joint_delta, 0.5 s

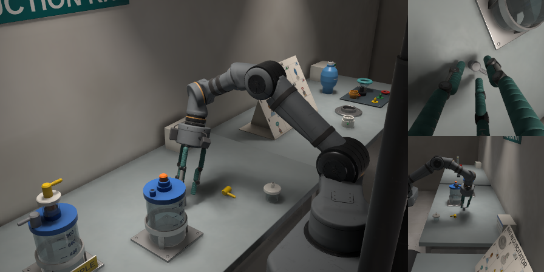R joints 68 -69 46 73 3 80 -49, 549 -26 54, -7 40 -92, -25 88 40, 44. Torso joints 655. Camera -172 782 740, 56 -71 -42, -79 -61 -2

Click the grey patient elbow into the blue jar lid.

R449417436550312439721500
